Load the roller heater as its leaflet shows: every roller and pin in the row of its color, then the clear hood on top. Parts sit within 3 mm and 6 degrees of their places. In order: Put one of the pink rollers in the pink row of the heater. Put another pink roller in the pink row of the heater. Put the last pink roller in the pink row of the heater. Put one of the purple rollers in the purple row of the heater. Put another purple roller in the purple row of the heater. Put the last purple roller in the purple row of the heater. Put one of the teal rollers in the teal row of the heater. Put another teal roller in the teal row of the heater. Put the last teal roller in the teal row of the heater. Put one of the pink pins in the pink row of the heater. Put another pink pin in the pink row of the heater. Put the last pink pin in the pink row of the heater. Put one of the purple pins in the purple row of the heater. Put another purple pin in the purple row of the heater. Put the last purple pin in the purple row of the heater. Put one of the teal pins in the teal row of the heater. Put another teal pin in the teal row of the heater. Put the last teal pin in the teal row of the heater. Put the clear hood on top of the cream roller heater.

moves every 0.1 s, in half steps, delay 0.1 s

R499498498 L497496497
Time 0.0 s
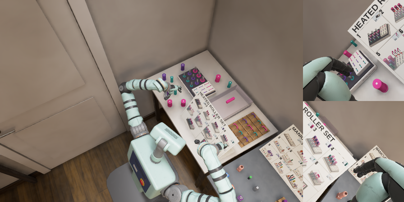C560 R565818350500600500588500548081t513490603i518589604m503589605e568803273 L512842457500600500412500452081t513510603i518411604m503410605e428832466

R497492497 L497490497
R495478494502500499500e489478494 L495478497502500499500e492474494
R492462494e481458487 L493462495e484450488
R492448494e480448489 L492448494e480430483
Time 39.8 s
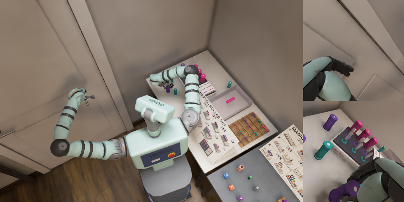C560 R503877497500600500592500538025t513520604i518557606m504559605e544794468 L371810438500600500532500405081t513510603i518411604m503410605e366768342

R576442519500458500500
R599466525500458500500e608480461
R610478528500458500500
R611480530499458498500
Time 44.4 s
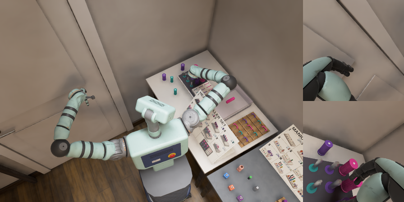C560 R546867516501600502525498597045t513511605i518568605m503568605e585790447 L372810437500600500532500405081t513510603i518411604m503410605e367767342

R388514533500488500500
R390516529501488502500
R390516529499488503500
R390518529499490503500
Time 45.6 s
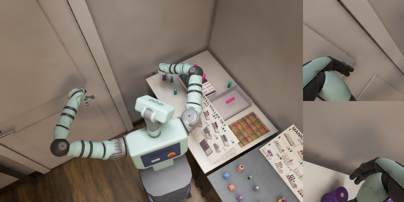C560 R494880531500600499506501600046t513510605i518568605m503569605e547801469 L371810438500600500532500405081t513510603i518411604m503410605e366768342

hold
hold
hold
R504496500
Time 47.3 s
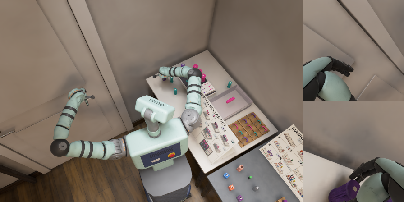C560 R494890531500600500506500600044t513511605i518567605m503568605e546808470 L371810438500600500532500405081t513510603i518411604m503410605e366768342

Rt500505500i500495500m500495500
Rt500504500i500495500m500495500
Rt500504500i500494500m500495500
Rt500505500i500494500m500495500
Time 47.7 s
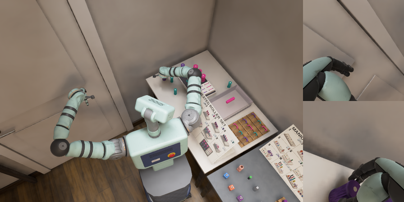C560 R494890531500600500506500600032t513517605i518561605m503561605e546808470 L371810438500600500532500405081t513510603i518411604m503410605e367768342

Rt500505500i500494500m500495500
Rt499500500i500499500m500495500
Rt500504499i500497499m500499500
Rt500510497i500494498m500499499
Rt501516496i499491498m500498499
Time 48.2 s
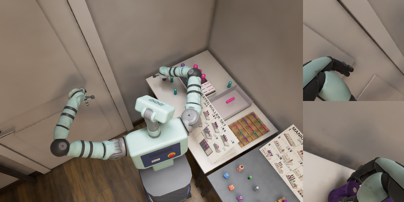C560 R494890531500600500506500600027t513518605i518557605m503558606e546808470 L371810438500600500532500405081t513510603i518411604m503410605e366768342

Rm501496498
Ri499491498
Ri500490497m500495498
hold
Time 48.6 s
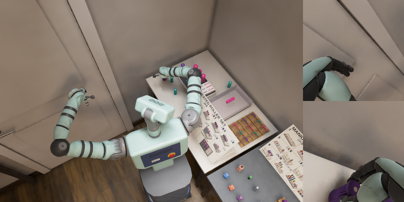C560 R494890531500600500506500600025t513520604i518556606m504558605e546808470 L371810438500600500532500405081t513510603i518411604m503410605e366768342

hold
R510472496
R517444497
R518434495
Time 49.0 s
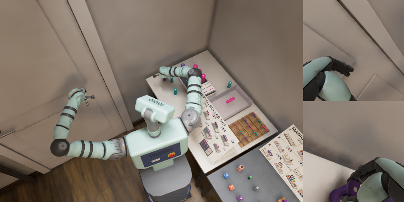C560 R495886531500600500506500600025t513520604i518556605m503558605e548804469 L371810438500600500532500405081t513510603i518411604m503410605e366768342

R523434495
R542428495
R566424492
R596440487500498500500
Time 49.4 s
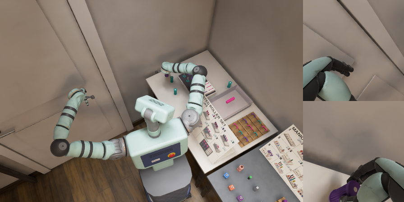C560 R503871530500600500506500600025t513520604i518556605m503558605e559794465 L371810438500600500532500405081t513510603i518411604m503410605e366768342

R618460485
R627474484
R627482484
R627490484
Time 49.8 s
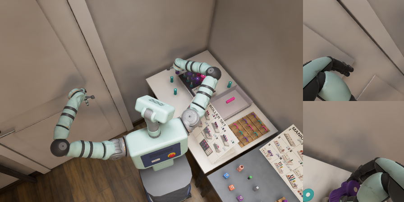C560 R528863527500600500505500600025t513520604i518556605m503558605e579791453 L372810438500600500532500405081t513510603i518411604m503410605e366768342

R621496483
R595508485e541500460
R562516489
R530512495
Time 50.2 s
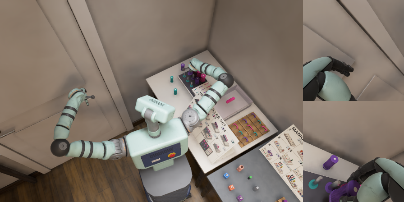C560 R551864524499600500505500600025t513520604i518556605m503558605e589791444 L372810438500600500532500405081t513510603i518411604m503410605e367768342

hold
hold
hold
hold
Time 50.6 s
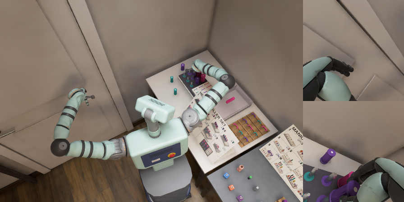C560 R553866524500600500505500600025t513520604i518556605m503558605e589791444 L371810438500600500532500405081t513510603i518411604m503410605e367768342

hold
hold
R498496497
hold
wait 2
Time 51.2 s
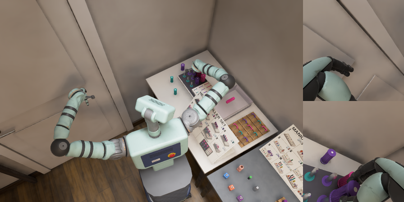C560 R553866524500600500505500600025t513520604i518556605m503558605e589791444 L372810438500600500532500405081t513510603i518411604m503410605e367768342

R499500498503500501500
R497504499t502514497m501495499
R499510498
R501516497501500502500
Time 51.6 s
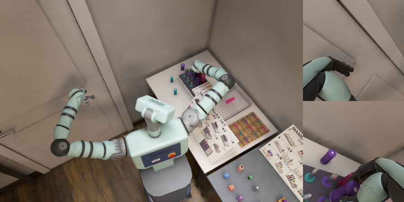C560 R553868524499600501505499600025t513520604i518556605m503558605e589792444 L372810438500600500532500405081t513510603i518411604m503410605e367768342

R499526498
R499536498
R501542497
R501542497
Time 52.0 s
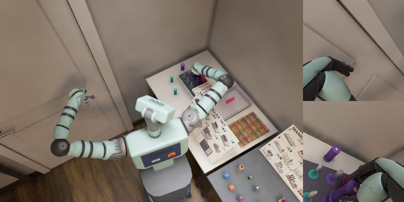C560 R552876524499600501505499600025t513520604i518556605m504558605e588795446 L372810438500600500532500405081t513510603i518411604m503410605e367768342

R499528498
R501512497t501511498i499493498m500497499
R500504496t500504500i500498500m500499500
Rt500499500i500501500m500501500
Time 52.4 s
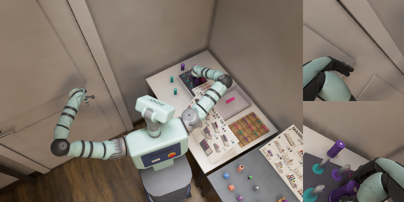C560 R552880524499600501505499600025t513519605i518556605m503558605e587797448 L372810438500600500532500405081t513510603i518411604m503410605e367768342

R499496498t500499500i500501500
Rt500498500i500502500m500502500
Rt500498500i500502500m500502500
Rt500495500i500507500m500506500
Ri500507500
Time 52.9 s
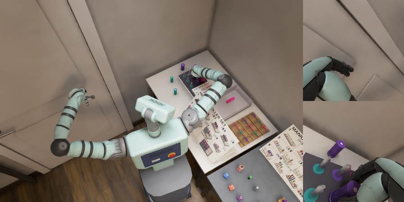C560 R552880524499600501505499600032t513516605i518560606m503561605e587797448 L372810438500600500532500405081t513510603i518411604m503410605e367768342

Rt500497500
Ri499502500
hold
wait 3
R501448497
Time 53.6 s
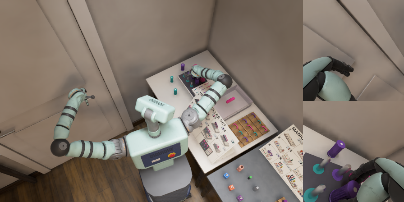C560 R552880524499600501505499600040t513513605i517565606m503565605e587797448 L372810438500600500532500405081t513510603i518411604m503410605e367768342

R498408504t500498500i500502500m500502500
R476428534499500498500t500497500i500504500m500503500
R455466568m500503500e440494554
R442490588
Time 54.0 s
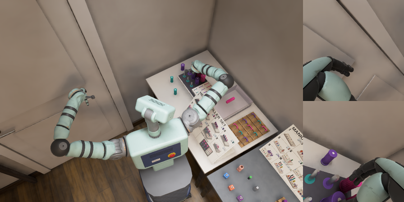C560 R549867529499600501505499600044t513511605i518567606m503567605e583793451 L372809437500600500532500405081t513510603i518411604m503410605e367768342

R439502595
R446528586500502500500
R456550573
R470554547502500499500
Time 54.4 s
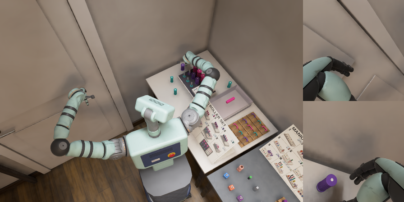C560 R537872549499600499506501600046t513510605i518569606m503568605e564802465 L371810438500600500532500405081t513510603i518411604m503410605e366768342

R484544524
R494524509
hold
hold
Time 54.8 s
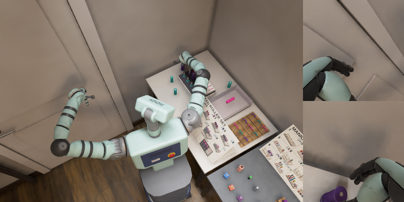C560 R533880554500600499506501600046t513510605i518569606m503569605e558807467 L372810438500600500532500405081t513510603i518411604m503410605e366768342

hold
R502532499
R502562499502500499500
R502550499
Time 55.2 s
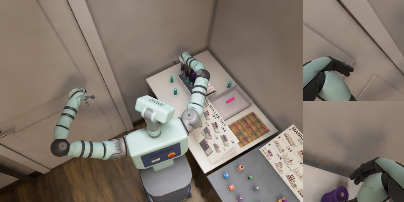C560 R534885554500600500506500600046t513510605i518569606m503569605e557812468 L371810438500600500532500405081t513510603i518411604m503410605e366768342

R501522497
hold
hold
hold
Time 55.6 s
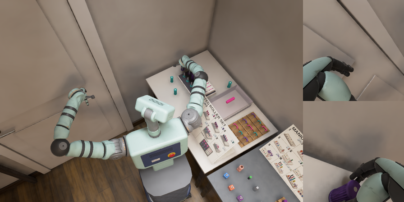C560 R534890555500600500506500600046t513510605i518569606m503569605e556814468 L371810438500600500532500405081t513510603i518411604m503410605e366768342

Rt500504500i500497500m500497500
Rt500506500i500495500m500495500
Rm500495500
Rt500505500i500495500m500495500
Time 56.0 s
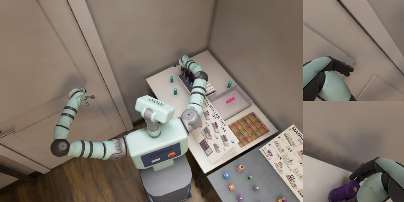C560 R534890555500600500506500600039t513514605i517565606m503565605e556814468 L371810438500600500532500405081t513510603i518411604m503410605e366768342

R501496497t500505500i500494500m500495500
Rt500505500i500494500m500495500
Rt500505500i500494500m500495500
Rt500500499i500494500m500497500
